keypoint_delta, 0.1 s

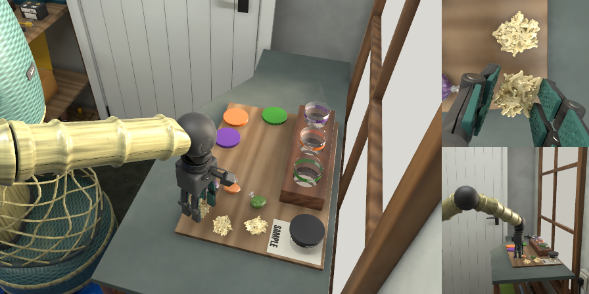R -47 751 545, 0 100 0, -60 0 -80, 45. Camera 1631, 0 71 70, 100 -1 0

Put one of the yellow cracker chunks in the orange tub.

R530469521490500499508499500
